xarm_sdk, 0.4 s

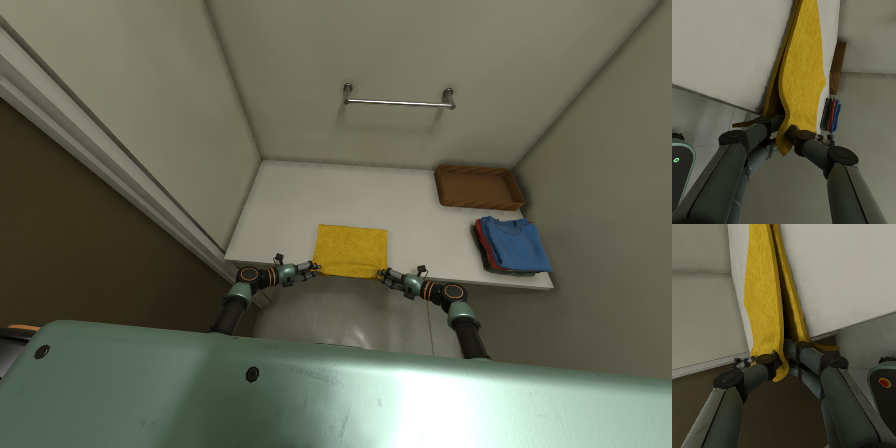R 418 -133 23, 42 79 -44, -21 -39 -90, 0, tips 0 -6 145, 12 3 147, -12 5 146. L 419 105 24, 42 -79 -44, 21 -39 90, 0, tips 0 9 146, 12 -4 147, -12 -2 145. Base. Head 5 57. Camera 122 6 790, 54 5 -84, 9 -100 0
right.set_servo_cartesian([418.0, -132.6, 23.5, -116.2, 0.2, -27.9])
right.set_gripper_position(0)
right.move_thumb(0.0, -5.9, 145.3)
right.move_index(11.5, 3.4, 147.1)
right.move_middle(-11.5, 4.9, 146.4)
left.set_servo_cartesian([418.8, 105.0, 23.9, 116.3, 0.0, 28.0])
left.set_gripper_position(0)
left.move_thumb(0.0, 9.0, 145.7)
left.move_index(11.5, -4.4, 147.4)
left.move_middle(-11.5, -2.1, 145.0)
base.move(0.0, 0.0, 0.0)
head.move(5.0, 57.0)

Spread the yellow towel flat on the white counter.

right.set_servo_cartesian([417.9, -132.8, 23.6, -116.2, 0.1, -27.9])
right.move_thumb(0.0, 24.0, 124.9)
right.move_index(11.5, -21.2, 132.5)
right.move_middle(-11.5, -18.5, 132.9)
left.set_servo_cartesian([418.8, 105.2, 23.9, 116.3, 0.0, 28.0])
left.move_thumb(0.0, -21.2, 126.6)
left.move_index(11.5, 20.9, 132.1)
left.move_middle(-11.5, 17.8, 133.5)
base.move(0.2, 0.0, 0.0)
